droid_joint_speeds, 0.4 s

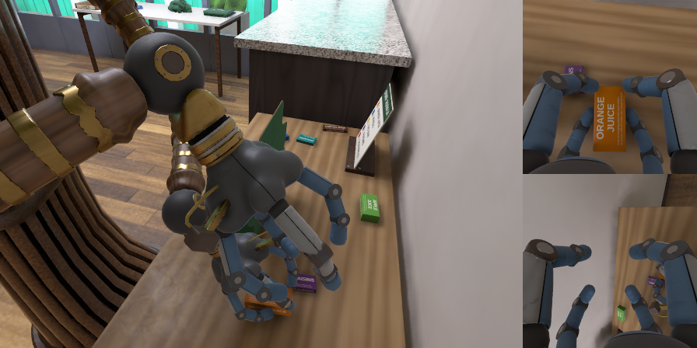R joints 90 63 -94 133 31 -87 -80, 621 -485 1135, 59 -26 -77, -28 82 -50, 83, tips 0 -51 179, 52 1 179, 0 52 179, -51 0 179. L joints -24 43 -71 65 -1 -73 -146, 614 -368 860, 65 -15 -75, 36 -81 47, 61, tips 0 39 176, 36 0 175, 4 -42 177, -42 4 177. Torso joints 487. Base. Camera 538 -733 1465, 6 80 -60, 100 -4 3

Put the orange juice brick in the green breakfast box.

[0.00, 0.00, 0.00, 0.00, 0.00, 0.00, 0.00, 0.57, 0.000, 0.000, 0.000, 0.000, 0.000, 0.000, 0.000, 0.000, 0.000, 0.000, 0.000, 0.000, 0.05, 0.03, 0.01, 0.14, 0.03, -0.12, -0.06, 0.76, 0.000, 0.000, 0.000, 0.000, 0.000, 0.000, 0.000, 0.000, 0.000, 0.000, 0.000, 0.000, 0.000, 0.000, 0.000, 0.000]
